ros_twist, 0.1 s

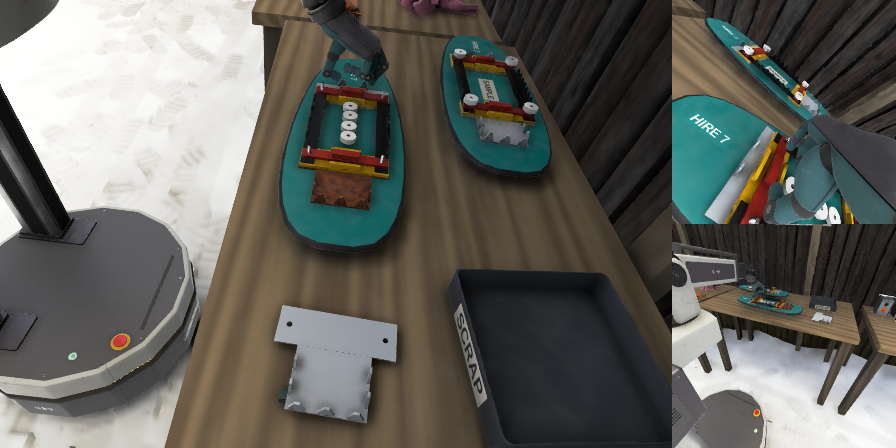R 706 93 926, 0 0 -100, 100 0 0, 28, tips 15 15 109, 15 81 111, 6 36 86, -9 31 78, -18 32 70. Base. Camera 684 -661 1338, 3 68 -73, 99 7 10

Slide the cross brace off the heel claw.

twist: {linear: {x: 0.001, y: -0.001, z: -0.039}, angular: {x: 0.04, y: -0.01, z: -0.04}}
gripper: {position: 0.031}
thumb: {thumb_x: 0.000, thumb_y: 0.000, thumb_z: 0.000}
index: {index_x: 0.000, index_y: 0.000, index_z: 0.000}
middle: {middle_x: 0.000, middle_y: 0.000, middle_z: 0.000}
ring: {ring_x: 0.000, ring_y: 0.000, ring_z: 0.000}
little: {little_x: 0.000, little_y: 0.000, little_z: 0.000}
cmd_vel: {linear: {x: 0.000, y: 0.000}, angular: {z: 0.00}}
